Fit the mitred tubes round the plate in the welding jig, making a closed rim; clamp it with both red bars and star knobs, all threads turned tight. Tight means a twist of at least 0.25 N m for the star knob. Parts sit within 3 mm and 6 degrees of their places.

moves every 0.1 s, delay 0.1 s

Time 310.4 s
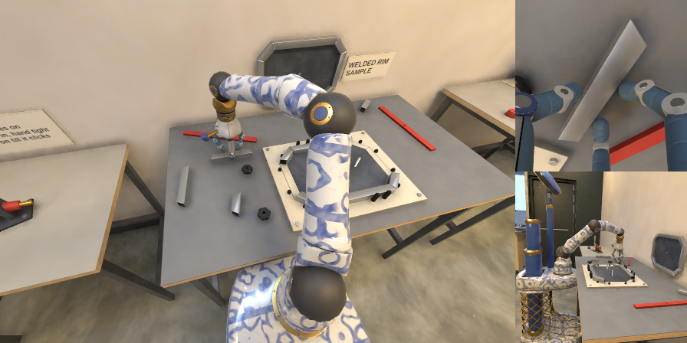C550 R470633384499600499477501597039t500473647i524513647m476514647e530558331

Rt500504498i496497498m504497498
Rt500508496i493494496m507494496
hold
Rt500509497i493493497m506494497
R500500500t500509497i495493498m504494498
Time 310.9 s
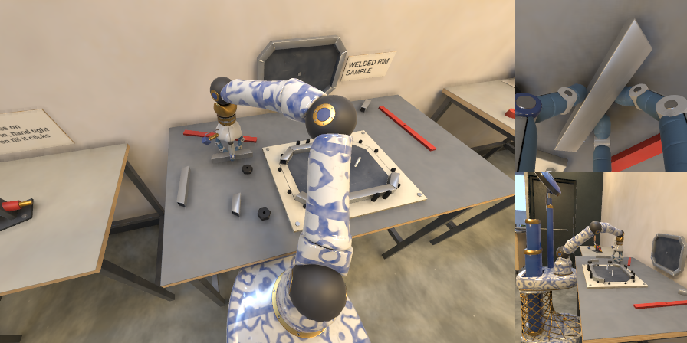C550 R470635384499600499477501597029t500475646i518512645m482512645e532560332

Ri496493498m504493498
R500499500i497493498m503493498
R500493500
R501484499
R504470497500503500500
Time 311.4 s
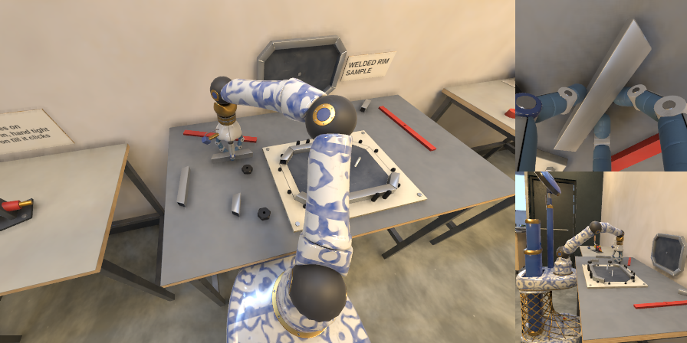C550 R470635384499600499477501597029t500475646i517512646m482512645e532560332

R509459495500507500500i498492497m502493498
R521461488500518500500
R534470481499528500500
R541480476499533500500
R542488476499535500500i499493498m501494498
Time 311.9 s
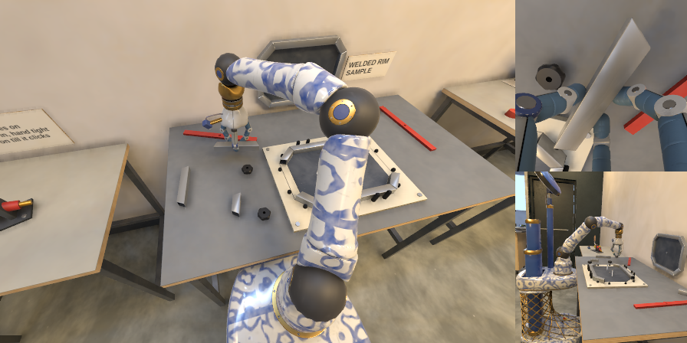C550 R478617379499600499502501600029t500474647i517511645m482511645e536550321

R542494476499536500500e509473453
R543497475498536501500e502475451
R543499475498536501500
R543501475498536500500
R543503475498535500500
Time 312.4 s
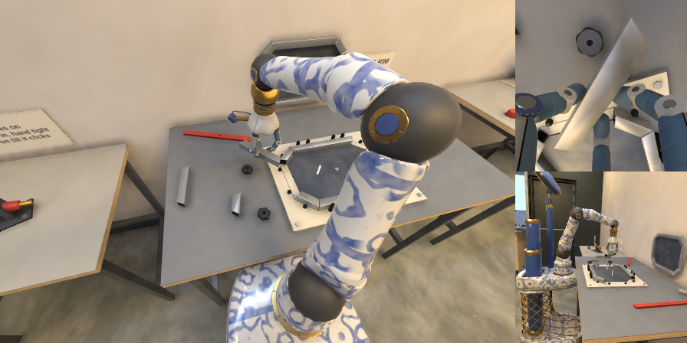C550 R500614366497600499562503579029t500474647i518510645m482511645e540536296

R542505476498534500500
R538509479498531500500
R531514482498526499500
R519515489499516499500
R508514495500507500500
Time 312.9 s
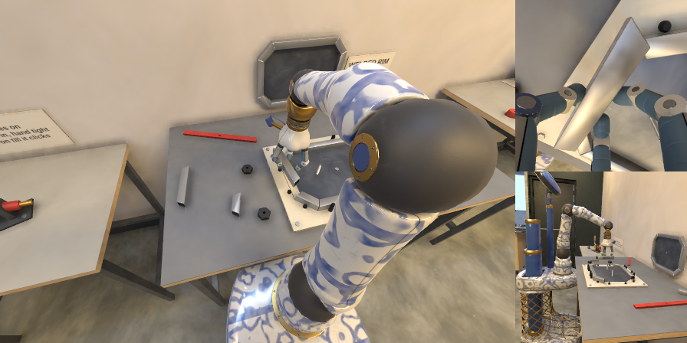C550 R519618356495600499594505534029t500474647i518510645m482511645e528531279

R503508498500502500500
Rt500511496i499493499m500493499
R500499500
hold
hold
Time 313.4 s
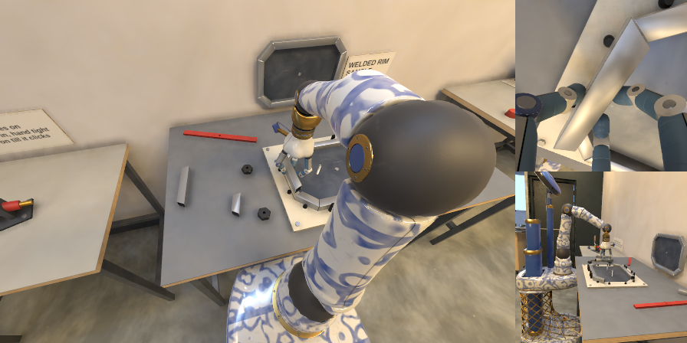C550 R523623353496600499597504524029t500474647i518510645m482511645e528531279

R500501501
R500504501
R500505501
R500505500500501500500
R500505500
